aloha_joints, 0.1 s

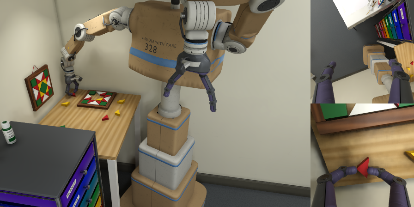R joints -8 72 -63 38 -19 31 59, 30 -722 11, 0 0 -100, 98 21 0, 21, tips 0 -20 130, 0 19 131. L joints 137 22 -123 85 -84 44 -127, 409 258 480, 0 0 -100, 0 -100 0, 126, tips 0 75 146, 0 -74 147. Torso joints 655. Base. Camera 983 475 840, -74 -42 -53, -51 86 3
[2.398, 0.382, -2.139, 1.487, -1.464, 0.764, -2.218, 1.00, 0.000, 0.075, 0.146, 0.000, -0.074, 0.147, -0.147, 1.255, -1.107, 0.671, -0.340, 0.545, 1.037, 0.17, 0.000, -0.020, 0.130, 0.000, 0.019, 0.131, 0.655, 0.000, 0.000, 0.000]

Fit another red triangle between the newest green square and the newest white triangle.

[2.398, 0.381, -2.138, 1.487, -1.464, 0.764, -2.218, 1.00, 0.000, 0.075, 0.146, 0.000, -0.074, 0.147, -0.146, 1.253, -1.108, 0.668, -0.341, 0.546, 1.036, 0.05, 0.000, -0.018, 0.128, 0.000, 0.013, 0.128, 0.655, 0.000, 0.000, 0.000]
